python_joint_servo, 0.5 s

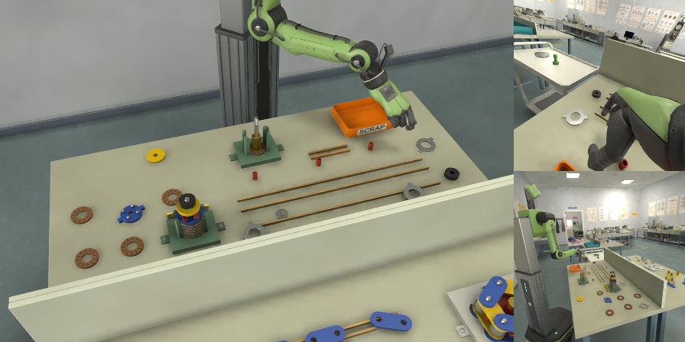R joints -5 7 96 -50 42, 488 -198 885, 19 29 -94, 85 -53 1, 38, tips 15 10 116, 15 83 116, 6 44 74, -10 40 66. Torso joints 882. Base. Camera 650 -1279 1749, -35 60 -72, 87 49 -1
arm.servo_j([-0.082, 0.124, 1.671, -0.869, 0.729])
arm.gripper.move(0.038)
arm.move_thumb(0.015, 0.010, 0.116)
arm.move_index(0.015, 0.083, 0.116)
arm.move_middle(0.006, 0.044, 0.074)
arm.move_ring(-0.010, 0.040, 0.066)
torso.move(0.882)
base.move(0.000, 0.000, 0.000)

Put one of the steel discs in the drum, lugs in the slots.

arm.servo_j([0.173, 0.063, 1.239, -0.699, 0.614])
arm.move_thumb(0.014, 0.010, 0.113)
arm.move_index(0.015, 0.082, 0.114)
arm.move_middle(0.006, 0.044, 0.075)
arm.move_ring(-0.010, 0.040, 0.067)
base.move(0.000, 0.000, 0.001)
